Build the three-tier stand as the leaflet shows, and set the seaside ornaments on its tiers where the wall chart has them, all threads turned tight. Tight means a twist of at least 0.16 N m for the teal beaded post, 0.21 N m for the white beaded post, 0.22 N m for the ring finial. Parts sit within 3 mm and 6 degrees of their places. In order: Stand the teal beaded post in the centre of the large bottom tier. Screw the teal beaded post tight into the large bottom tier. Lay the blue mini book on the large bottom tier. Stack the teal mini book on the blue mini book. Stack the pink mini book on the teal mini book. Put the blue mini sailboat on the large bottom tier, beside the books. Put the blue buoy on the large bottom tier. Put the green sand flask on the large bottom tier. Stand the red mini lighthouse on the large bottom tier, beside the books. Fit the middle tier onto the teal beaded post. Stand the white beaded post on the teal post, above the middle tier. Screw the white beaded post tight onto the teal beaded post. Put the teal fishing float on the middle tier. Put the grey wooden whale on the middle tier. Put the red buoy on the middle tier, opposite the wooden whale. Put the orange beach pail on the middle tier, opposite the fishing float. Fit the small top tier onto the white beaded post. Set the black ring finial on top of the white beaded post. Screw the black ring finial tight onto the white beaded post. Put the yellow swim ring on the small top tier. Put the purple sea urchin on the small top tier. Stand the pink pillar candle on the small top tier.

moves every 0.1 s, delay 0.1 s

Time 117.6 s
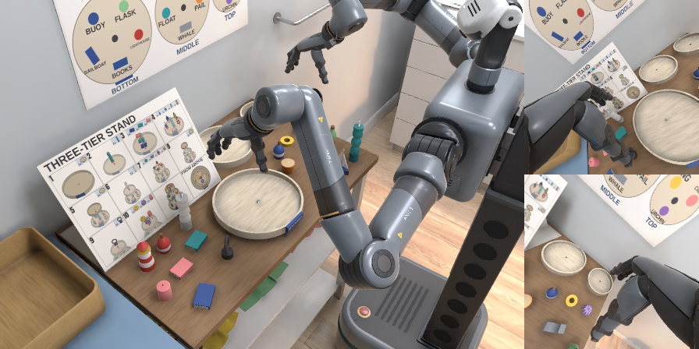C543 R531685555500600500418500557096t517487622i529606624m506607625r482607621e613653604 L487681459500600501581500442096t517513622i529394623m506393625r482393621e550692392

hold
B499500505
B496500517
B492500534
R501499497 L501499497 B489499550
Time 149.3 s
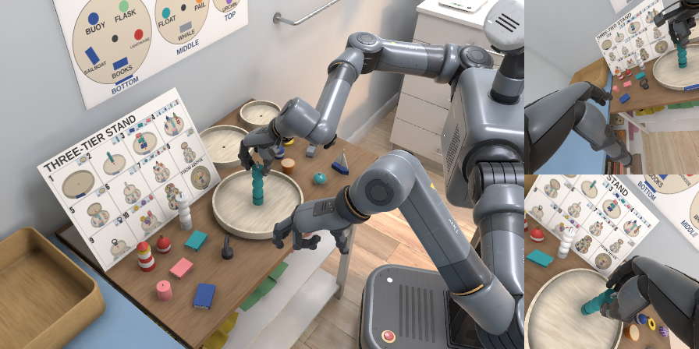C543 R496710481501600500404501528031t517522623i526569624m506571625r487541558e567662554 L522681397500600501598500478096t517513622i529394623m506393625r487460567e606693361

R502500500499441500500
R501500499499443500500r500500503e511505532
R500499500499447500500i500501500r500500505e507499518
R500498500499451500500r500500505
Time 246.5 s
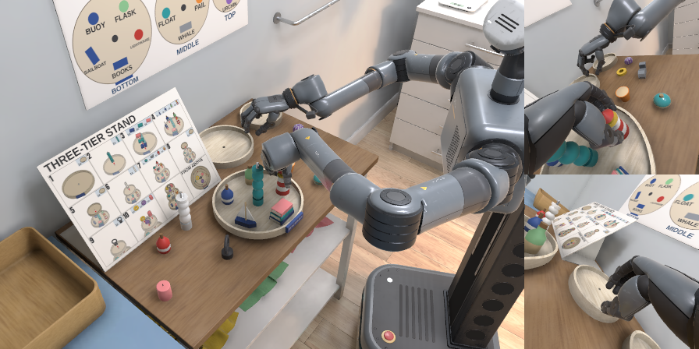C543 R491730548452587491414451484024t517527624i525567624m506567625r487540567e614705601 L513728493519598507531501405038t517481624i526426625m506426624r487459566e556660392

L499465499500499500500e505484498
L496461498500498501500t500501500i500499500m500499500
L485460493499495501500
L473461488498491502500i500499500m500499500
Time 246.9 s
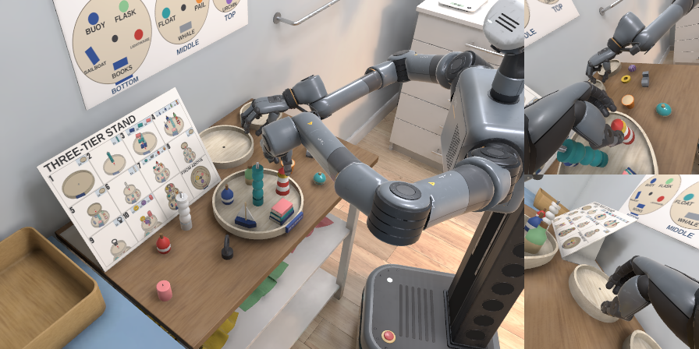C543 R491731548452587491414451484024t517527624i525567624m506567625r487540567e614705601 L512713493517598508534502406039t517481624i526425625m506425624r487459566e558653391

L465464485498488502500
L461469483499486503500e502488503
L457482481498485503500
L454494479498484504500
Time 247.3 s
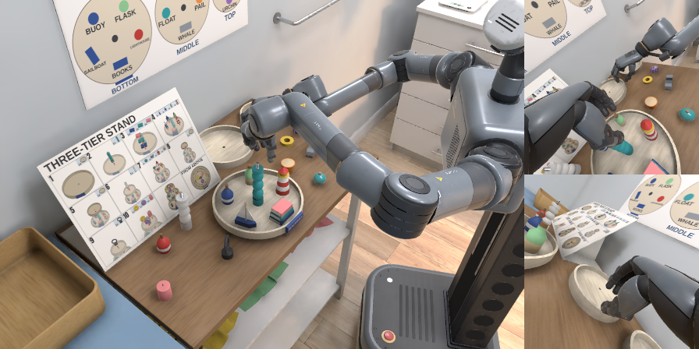C543 R491730548452587491414451484024t517527624i525567624m506567625r487540567e614705601 L496698486512599509551501414040t517481624i526425625m506425625r487459566e559649393

L452505479497483503500
L452511479497483503500
L453513479496484503500e491502514
L453513479496484504500
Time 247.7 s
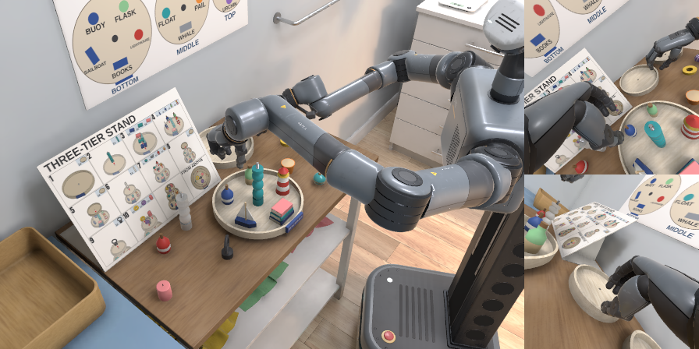C543 R491731548452587491414451484024t517527624i525567624m506567625r487540567e614705601 L472701475507600506573499431040t517481624i526425625m506425625r487459566e555650397

L453512480497483504500
L454513480497483503500
L460512483497486503500
L469509487497489503500
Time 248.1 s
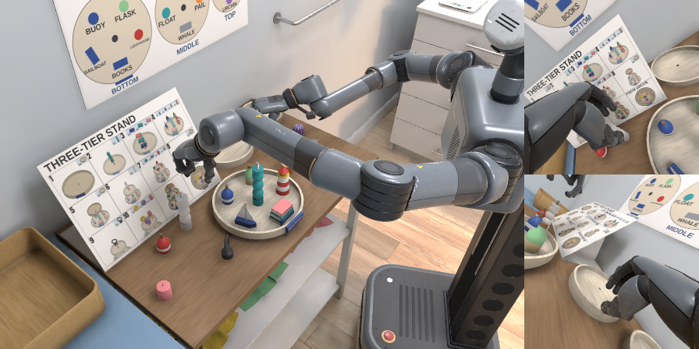C543 R491730548452587491414451484024t517527624i525567624m506567625r487540567e614705601 L454705467502600503586500448040t517481624i526425625m506425625r487459566e550654406

L483506493
hold
hold
L500500500
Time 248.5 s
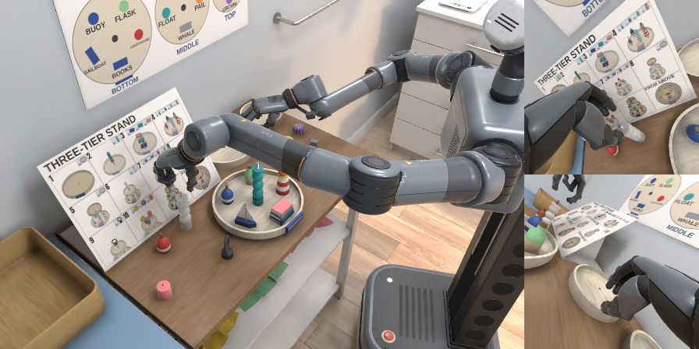C543 R491730548452587491414451484024t517527624i525567624m506567625r487540567e614705601 L448707464500600501589500455040t517481624i526425625m506425625r487459566e548655409

hold
hold
hold
hold
hold
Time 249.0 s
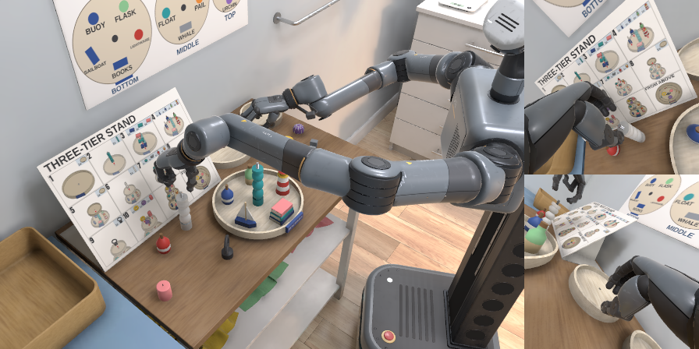C543 R491731548452587491414451484024t517527624i525567624m506567625r487540567e614705601 L448707464500600501589501455040t517481624i526425625m506425625r487459566e548655409

R500500499
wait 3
R501510500
R501521499
R500525499
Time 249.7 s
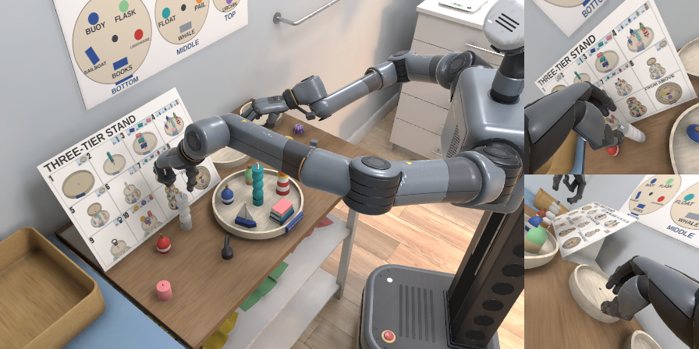C543 R491735548452587491414452484024t517527624i525567624m506567625r487540567e615708599 L448707464500600501589501455040t517481624i526425625m506425625r487459566e548655409

R500522500
R500513500
hold
Rt500498500
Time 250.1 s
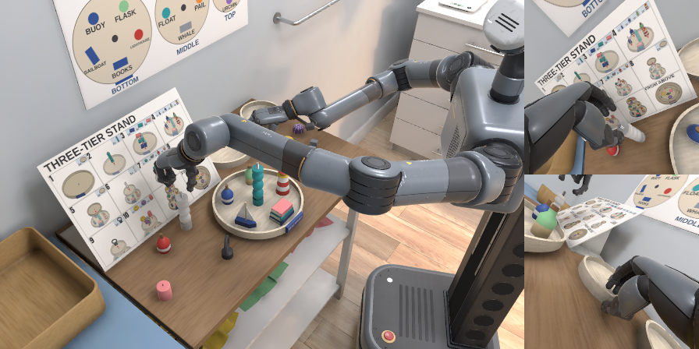C543 R491740548452587491414451484022t517528623i525567624m506567625r487540567e615711597 L448707464500600501589501455040t517481624i526425625m506425625r487459566e548655409

R500502500t500501500i500498500m500497500
Rt500503500i500496500m500495500
Ri500496500m500494499
Rt500503500i500496500m500494499
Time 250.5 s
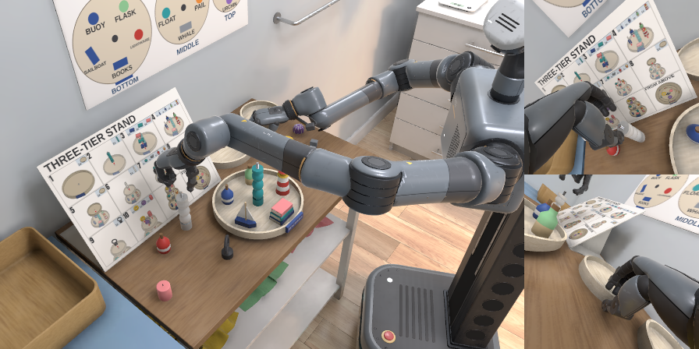C543 R491741548452587491414451484015t517531623i525564624m506562625r487540567e615711598 L448707464500600501589501455040t517481624i526425625m506425625r487459566e548655409

Rt500503500i500496500m500495500
Ri500496500m500496500
Rt500503500i500496500m500496500
Rt500503500i500495500m500500499
Rt500503500i500495500m500501500
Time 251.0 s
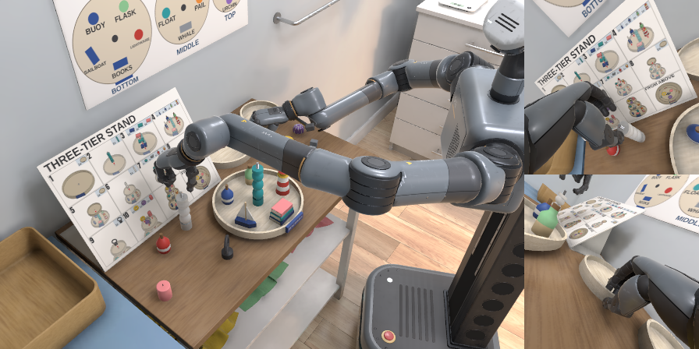C543 R491741548452587491414451484005t517535623i524558625m506557625r487540567e615711597 L448707464500600501589500455040t517481624i526425625m506425625r487459566e548655409

Rt500503500i500499500
Rt501509497i500495498m500495498r500500499
Rt502520492i499489495m500489495r500500497
Rt504528487i499484493m500485493
Rt504526487m500487493r500500497
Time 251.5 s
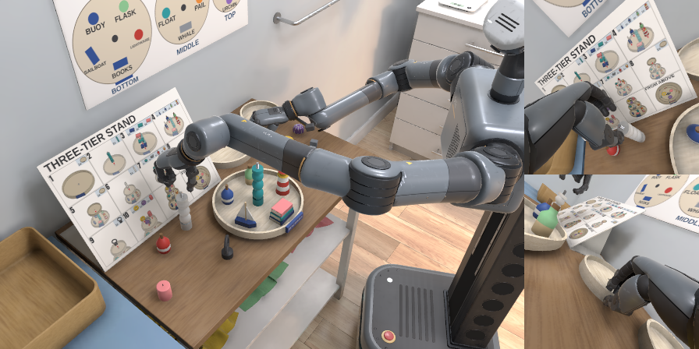C543 R491741548453588491414452484000t517539622i524556624m506555624r487540564e615711597 L448707464500600501589500455040t517481624i526425625m506425625r487459566e548655409

Rt504526488m500487494r500500497
Ri499484493m500487493r500500497
Rr500500497
hold
Rr500501497
hold
R500499500
Rr500501498
R500499500
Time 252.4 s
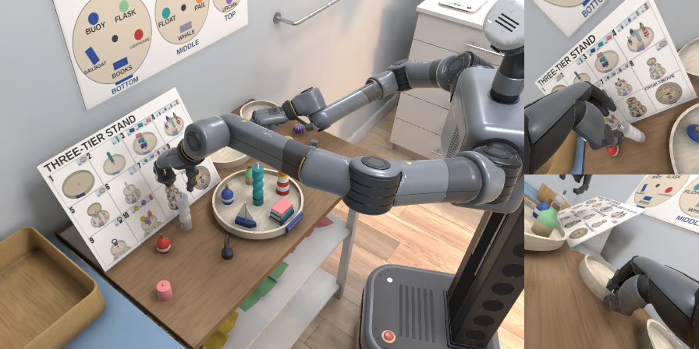C543 R491741548453588491414452484000t517539622i524556624m506555624r486542556e615711597 L448707464500600501589500455040t517481624i526425625m506425625r487459566e548655409

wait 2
R506484499499498501500
R512469497499496501500
R523462494500493500500e512466521
R534463492500490500500e519459523
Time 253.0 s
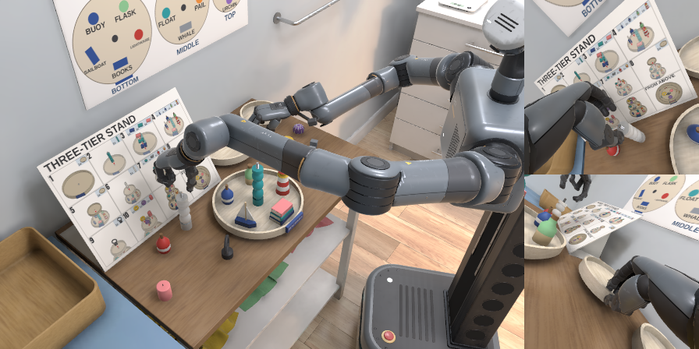C543 R497731547453587488415451479000t517539622i524556624m506555624r486542556e618703603 L448707464500600501589500455040t517481624i526425625m506425625r487459566e548655409

R538464491500489500500
R538464491500488500500
R535464487500486500500
R531464482500485500500
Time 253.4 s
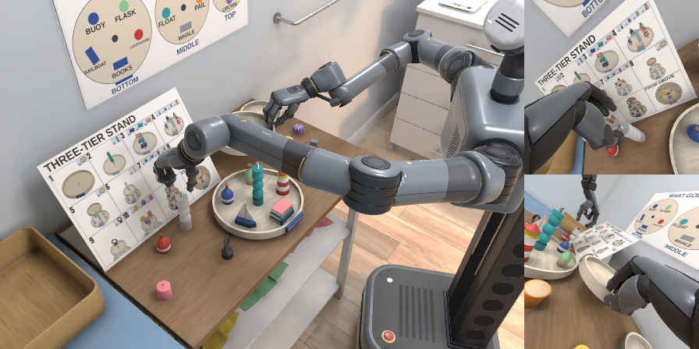C543 R513715542456587480421451464000t517539622i524556624m506555624r486542556e628683611 L448707464500600501589500455040t517481624i526425625m506425625r487459566e548655409

R527464477499483500500
R522464474499482500500
R513466472500483500500
R504469470500483500500
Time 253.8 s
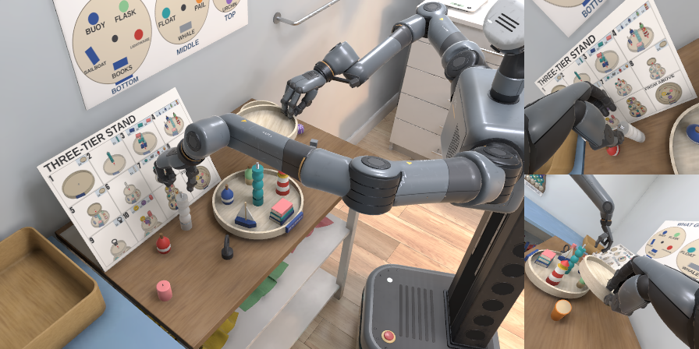C543 R522702532461587471431451447000t517539622i524556624m506555624r486542556e630664611 L448707464500600501589500455040t517481624i526425625m506425625r487459566e548655409

R494478465500482500500
R485489461500482500500
R477498459499483500500
R471503459499484500500
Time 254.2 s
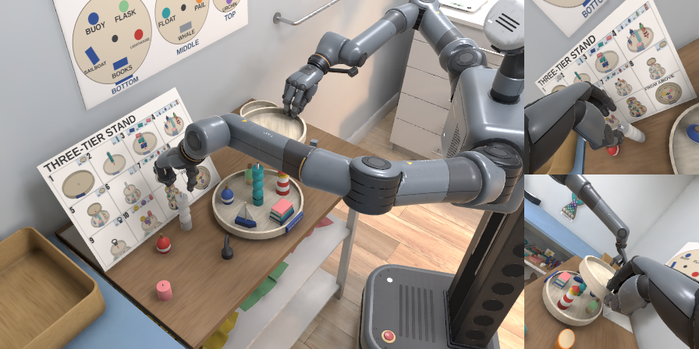C543 R518695516470588462447452430000t517539622i524556624m506555624r486542556e612665606 L448707464500600501589501455040t517481624i526425625m506425625r487459566e548655409

R473505465500487500500e452520478
R478505473500490501500e463515480
R487504485499495501500e480510488
hold
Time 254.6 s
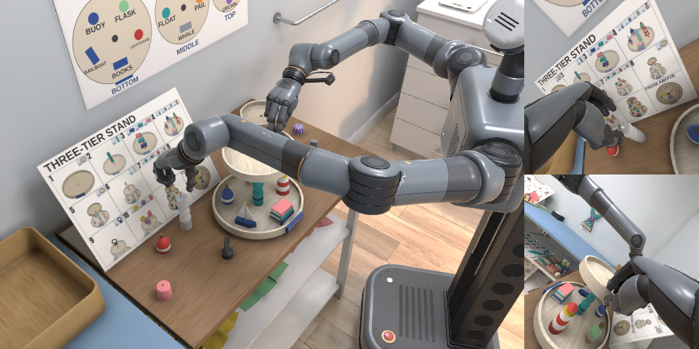C543 R508697502478588457461452422000t517539622i524556624m506555624r486542556e595672598 L448708464500600501589500455040t517481624i526425625m506425625r487459566e548655409

L501498502
hold
hold
R500504499499500502500 L500500498
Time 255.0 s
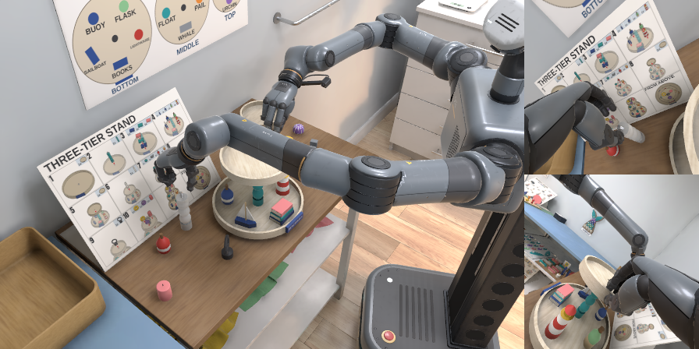C543 R508697502478588457460452422000t517539622i524556624m506555624r486542556e596672598 L448707465500600501589501455040t517481624i526425625m506425625r487459566e548655409

R501508500498500503500
R502509500 L501500500
R502508501
R501505500
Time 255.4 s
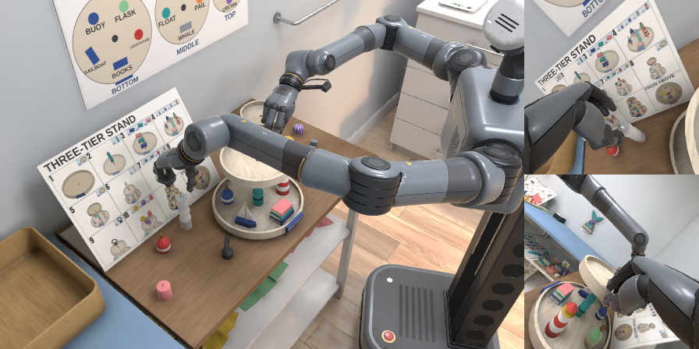C543 R508701502476586456462450423000t517539622i524556624m506555624r486542556e596675599 L448707465500600501589500455040t517481624i526425625m506425625r487459566e548656409

hold
hold
hold
R501502500
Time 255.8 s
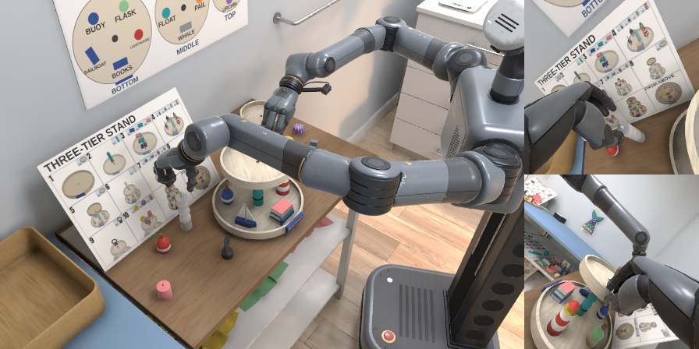C543 R508702502476586456462450423000t517539622i524556624m506555624r486542556e596675599 L448707464500600501589500455040t517481624i526425625m506425625r487459566e548656409

R501505500
R500507500
R500507500t503519492i499488495m500490495
R500504500t501507498i500496499m500496499
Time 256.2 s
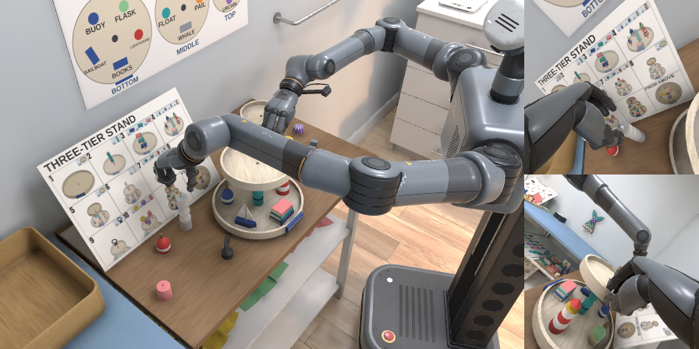C543 R508704502476586456462450423000t517539622i524556624m506555624r486542556e596677598 L448707464500600501589500455040t517481624i526425625m506425625r487459566e548656409

Rt500499500i500501500m500501500
Rt500499500i500501500
Rt500499499i500502499m500502499
Rt500498500i500502500m500502500
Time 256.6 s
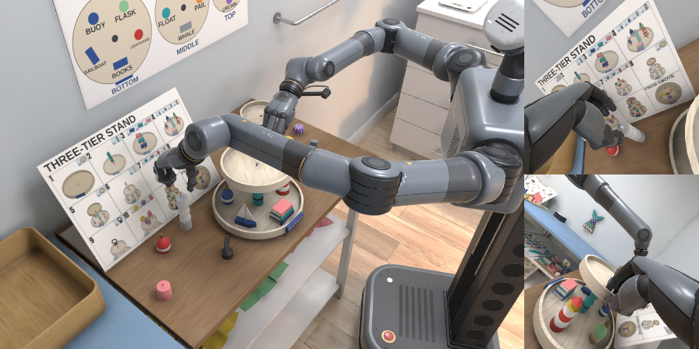C543 R508705502476586455462449423004t517537623i525558625m506557624r486542556e596677599 L448707464500600501589501455040t517481624i526425625m506425625r487459566e548655409

Rt500494500i501505500m500506500r500499502
Rt500490501i501508500m500508500r500499505
Rt500492501i501506500r500499505
Rr500499506
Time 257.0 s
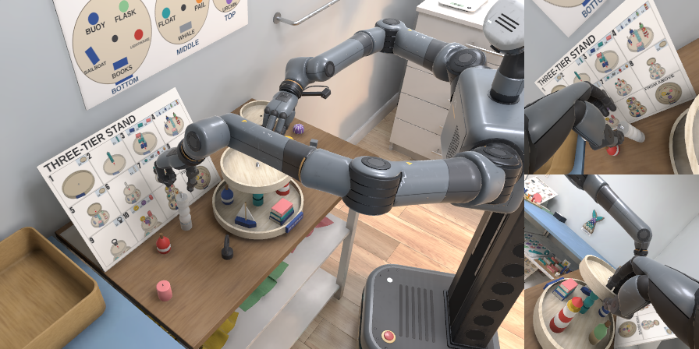C543 R508705502476586455462449423018t517530623i525565624m506564624r487541560e596677599 L448707464500600501589500455040t517481624i526425625m506425625r487459566e548656409

Rr500499505
Rr500499504
Rr500500503
hold
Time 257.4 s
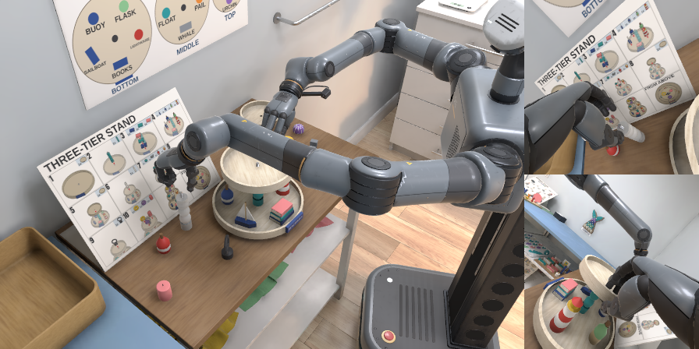C543 R508705502476586455462449423023t517527624i525566624m506566624r487540566e596677599 L448707464500600501589500455040t517481624i526425625m506425625r487459566e548656409

hold
hold
hold
R501501500
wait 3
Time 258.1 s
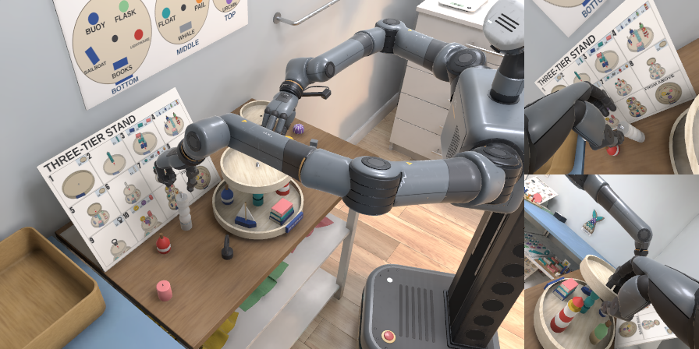C543 R508705502476586455462449423023t517527624i525566624m506566624r487540567e597677599 L448707464500600501589500455040t517481624i526425625m506425625r487459566e548656409

R500489500
R500479501501502499500t500497500i500503500m500503500
R502481504503509497500t500492500i501509500m500509500e506470504
R505490506505517495500t500488500i501512500m500513500e510463505
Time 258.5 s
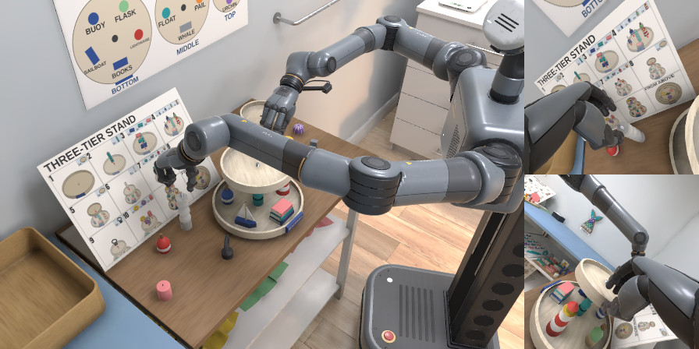C543 R508699503475588461453453425034t517522624i526572625m506572624r487540567e597671599 L448707464500600501589500455040t517481624i526425625m506425625r487459566e548655409

R507494507506520494500
R508496507505521493500 L500500500
R507498508506524493500
R506498509507527492500
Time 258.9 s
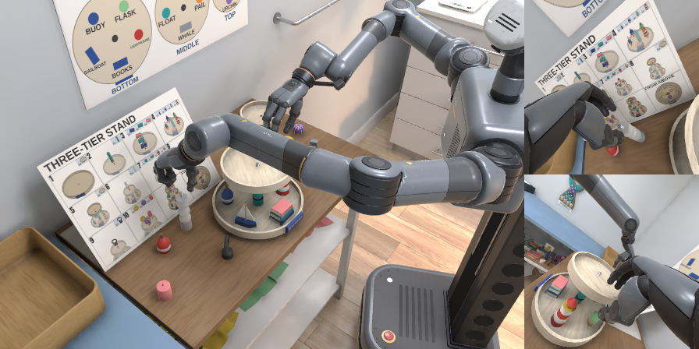C543 R511698507474593476429464439048t517515624i526579625m506580624r487540567e601663601 L448707464500600501589500455040t517481624i526425625m506425625r487459566e548655409

R506499510507529491500
R507504510506529491500
R507515511505529490500
R506532511503528489500e484506490
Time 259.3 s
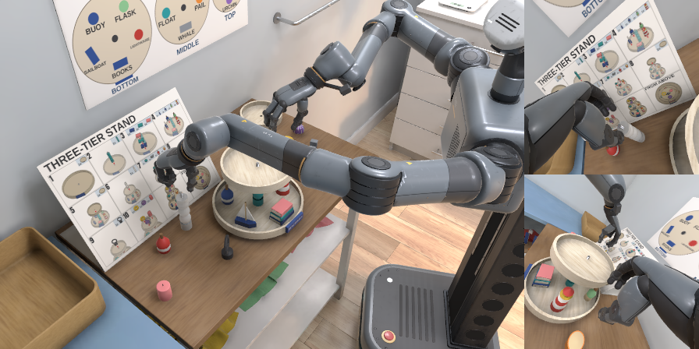C543 R515702512482598495404482478048t517514624i526579625m506580624r487540567e597663598 L448707464500600501589501455040t517481624i526425625m506425625r487459566e548655409

R505546511501526489500e485511491
R505552510501524490500
R505549509501521491500
R504542507500518492500
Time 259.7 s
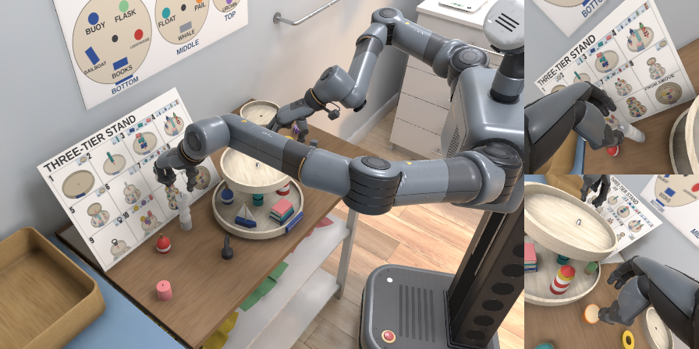C543 R517724517496600500401497512048t517514624i526579625m506580624r487540567e591670594 L448707464500600501589500455040t517481624i526425625m506425625r487459566e548655409

R503529505500513495500
R502514502
hold
hold
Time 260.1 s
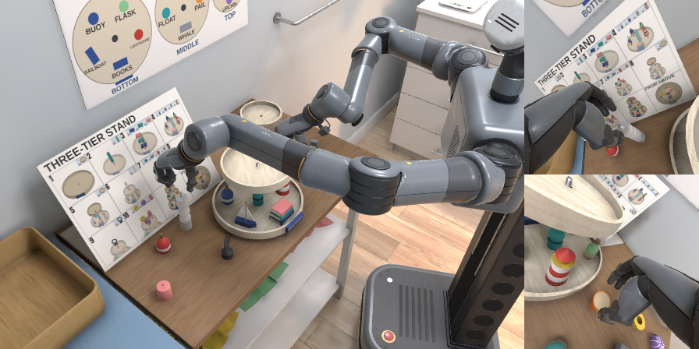C543 R518729518499600500402499520048t517514624i526579625m506580624r487540567e589674593 L448707464500600501589501455040t517481624i526425625m506425625r487459566e548655409

hold
L500512500
L500524500e500506499
L500528500500499500500e499506500
L500524500
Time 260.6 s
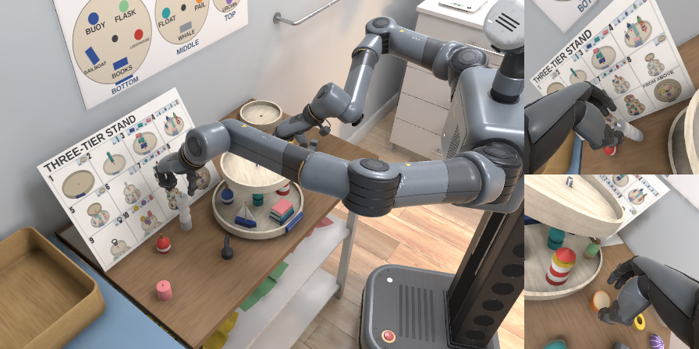C543 R518729518499600500402499520048t517514624i526579625m506580624r487540567e589673593 L448715464500600501589500455040t517481624i526425625m506425625r487459566e548657409

L501514500
L501504500
hold
Lt500496500i500502500m500503500
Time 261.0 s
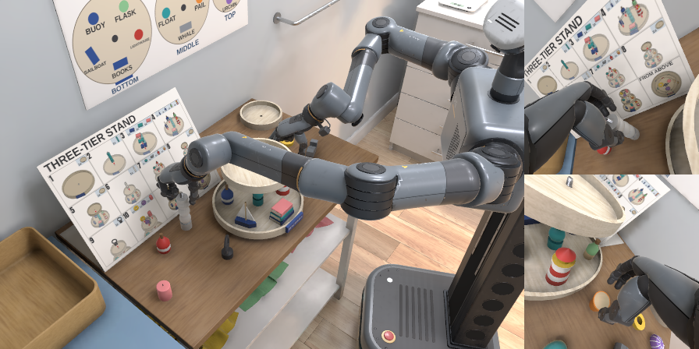C543 R518729518499600500402499520048t517514624i526579625m506580624r487540567e589673593 L448719464500600501590501455040t517481624i526425625m506425625r487459566e548659409

Lt500494500i500505500m500505500
Lm500505500
Lt500495500i500505500m500505500
Lt500496500i500505500m500505500
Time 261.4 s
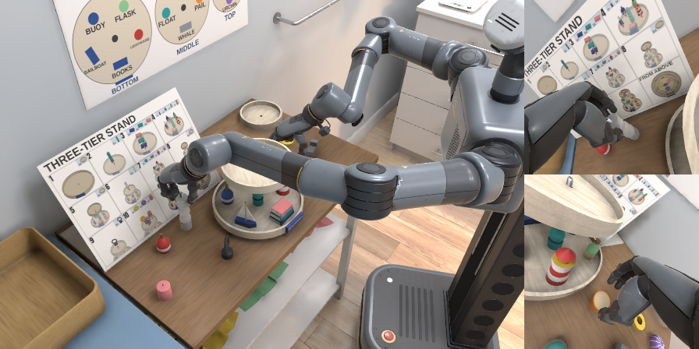C543 R518729518499600500402499520048t517514624i526579625m506580624r487540567e589673593 L448719464500600501589501455029t517475624i526430625m506430625r487459566e548659409

Lt500496500i500505500m500505500
Lt500501500i500505500m500501500
Li500505500m500499500
Lt500494499i500501500m500503499
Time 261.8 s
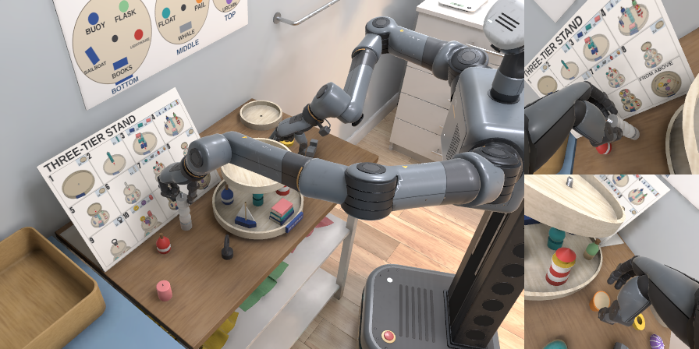C543 R518729518499600500402499520048t517514624i526579625m506580624r487540567e589673593 L448719464500600501589501455026t517476624i525435625m506432625r487459566e548659409

Lt501485497i500503499m500507498r500500498
Lt501485496r500500497
Lt501485496i500506498m500507498
Lt501485496i499507498m500508497r500500497
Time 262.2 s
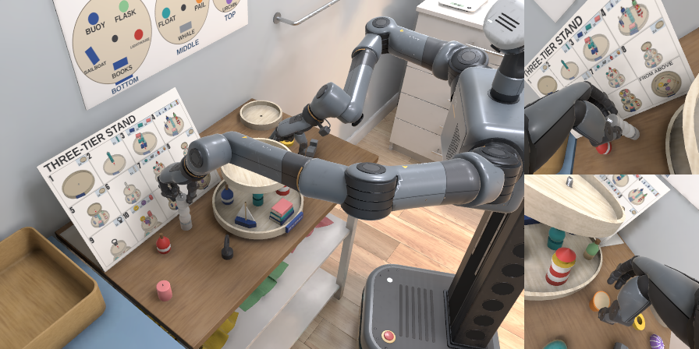C543 R518729518499600500402499520048t517514624i526579625m506580624r487540567e589673593 L448719464500600501589501455022t517472623i525434625m506433625r487459564e548659409

Lr500500497
Lm500509497
L500497500t502484496i499507498r500500497
L503482501500498500500i499508498
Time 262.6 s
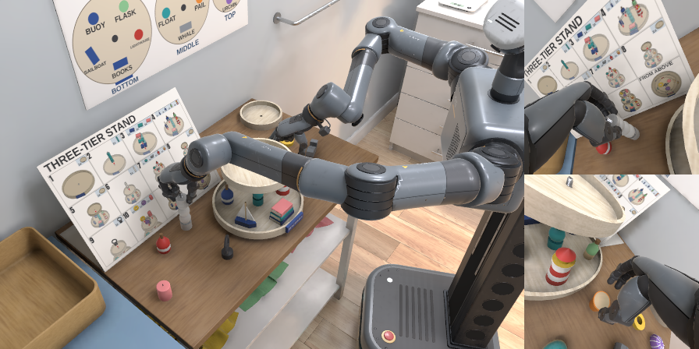C543 R518729518499600500402499520048t517514624i526579625m506580624r487540567e589673593 L448719464500600501589500455022t517472624i525435625m506433625r487459561e548659409

L506465502500494500500t502483495r500499497
L513454505500488500500t502482494m500510496
L518451507500483500500t502481494i499509497r500499498e511470495
L520450508500481500500t502480494i499510497m500511496r500499499e511470498
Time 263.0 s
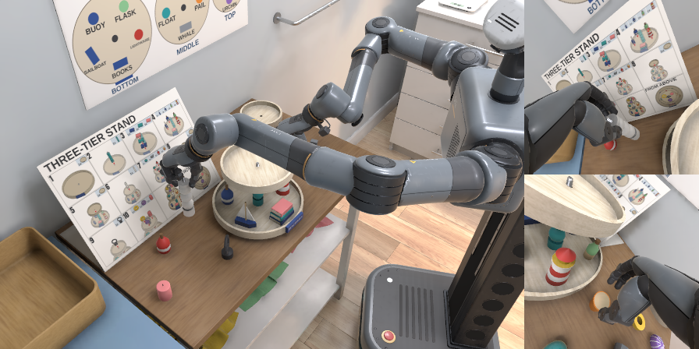C543 R518729518499600500402500520048t517514624i526579625m506580624r487540567e589673593 L453701466500600501596501471022t517472623i525435625m506433625r487458557e551649406

L520450508500481500500r500499499e510472502
L521450508499481500500
L522452508499479499500
L526460510500475499500
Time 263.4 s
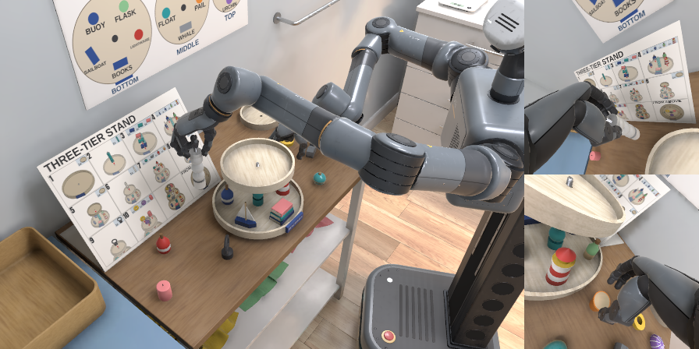C543 R518729518499600500402500520048t517514624i526579625m506580624r487540567e589674593 L463678470500600501600500505021t517472623i525435625m506433625r486457557e555638408

L530470513500472499500
L531483513499470500500e504481519
L532493513499469499500e503484521
L532499513499469499500e501488523
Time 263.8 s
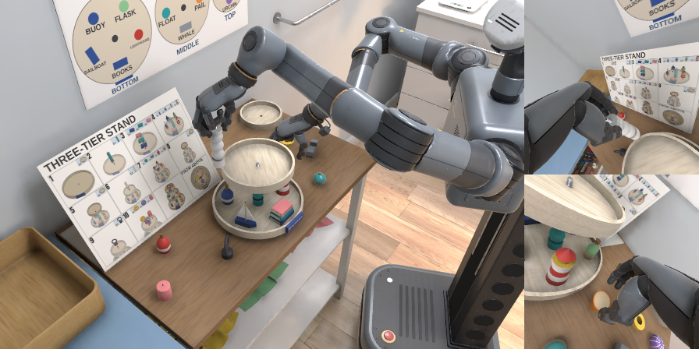C543 R518729518499600500402499520048t517514624i526579625m506580624r487540567e589673593 L475671475499600501590500543021t517472623i525435625m506433625r486457557e557630414

L532502513499469499500e500491525
L532504513499469499500e499493526
L532505513499470499500e500494527
L527506511499475499500e504490526
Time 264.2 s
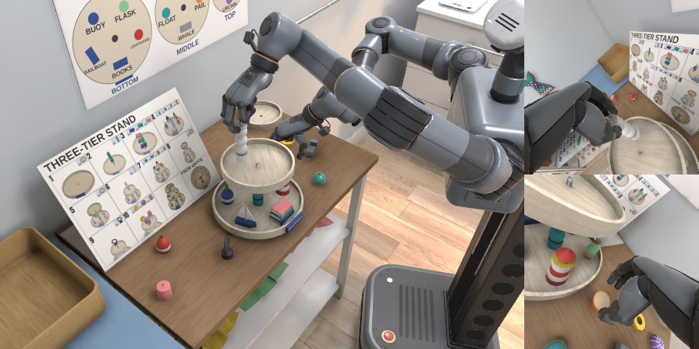C543 R518729518499600500402499520048t517514624i526579625m506580624r487540567e589674593 L489672480499600500561500579021t517472623i525435625m506433625r486457557e557627425

L521506508500480499500e508487523
L512504505500488499500e506491515
hold
hold
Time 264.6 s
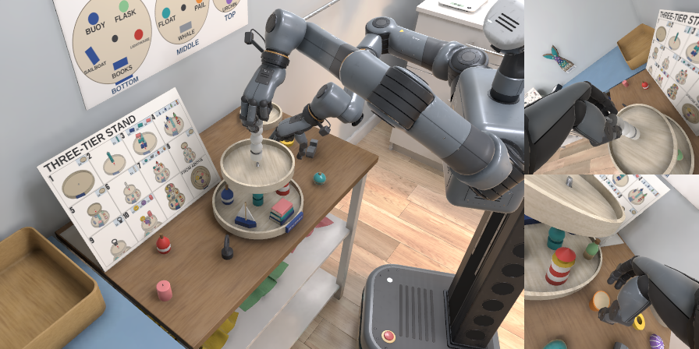C543 R518729518499600500402499520048t517514624i526579625m506580624r487540567e589674593 L495674483500600500545500589021t517472623i525435625m506433625r486457557e560623431

L500500499
L500501500
L501506500499500499500e502498504
L501512500e503496507
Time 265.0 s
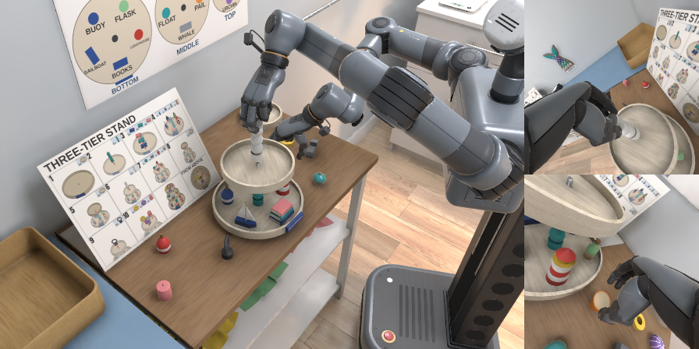C543 R518729518499600500402499520048t517514624i526579625m506580624r487540567e589674593 L495676482501600499545500589021t517472623i525435625m506433625r486457557e560623432

L500512501499500499500e502497505
L500509500
L500505500
R500500500
